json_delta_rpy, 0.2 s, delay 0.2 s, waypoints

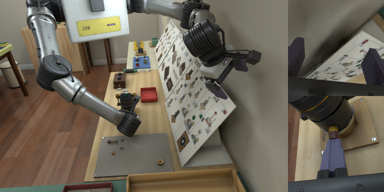R 377 6 852, -87 18 -46, 34 89 -30, 0. L 704 253 1133, 11 60 -79, 22 -79 -57, 94. Base. Camera 1088 -166 1415, -79 30 -53, 38 92 -5

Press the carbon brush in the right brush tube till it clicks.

{"right": {"position": {"x": -6.0, "y": 2.8, "z": 0.6}, "rotation": {"roll": 0.3, "pitch": 0.1, "yaw": -0.3}}, "left": {"position": {"x": -3.6, "y": 1.0, "z": -1.8}, "rotation": {"roll": 0.1, "pitch": 0.2, "yaw": 0.0}}, "base": {"forward": -0.4, "left": 0.2, "turn_left": 0.0}}
